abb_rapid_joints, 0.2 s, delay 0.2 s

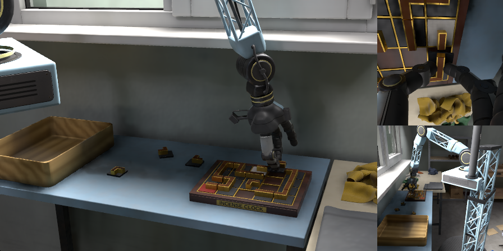R joints -5 61 -5 99 20 6 -54, 784 4 71, 25 -3 -97, 78 60 18, 9, tips 0 -17 176, 30 108 170, 0 15 177, -30 97 175. Torso joints 692. Camera -61 -992 624, 47 82 -33, 86 -51 -3
MoveAbsJ [-5.2,61.1,-5.4,99.1,20.2,6.1,-53.5], vmax, fine, tool0;
g_MoveTo 9.1;
Set_thumb [0.0,-17.2,175.6];
Set_index [30.3,108.3,169.9];
Set_middle [0.0,15.1,177.4];
Set_ring [-30.3,97.4,174.8];
Set_torso [692.4];

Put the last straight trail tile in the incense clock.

MoveAbsJ [-4.9,62.7,-4.9,98.2,20.0,5.2,-53.4], vmax, fine, tool0;
g_MoveTo 0.0;
Set_thumb [0.0,-10.2,172.7];
Set_index [30.3,105.9,171.6];
Set_middle [0.0,4.9,173.6];
Set_ring [-30.3,94.4,175.8];
